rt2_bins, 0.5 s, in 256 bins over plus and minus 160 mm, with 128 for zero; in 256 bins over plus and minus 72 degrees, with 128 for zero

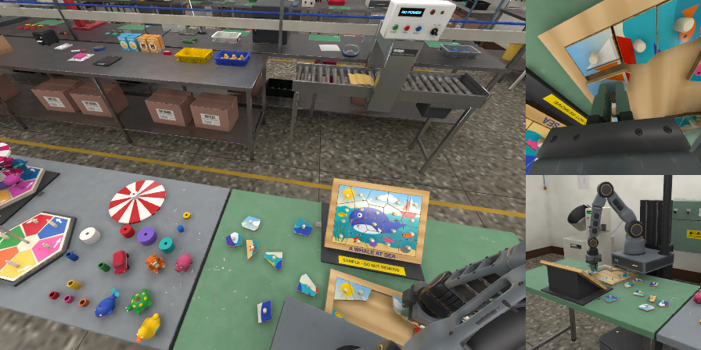R 299 -148 50, 0 0 -100, -99 12 0, 11. Base. Camera 14 196 776, 63 26 -74, 38 -92 0

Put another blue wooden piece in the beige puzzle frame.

0 129 126 117 128 128 128 255 128 128 128
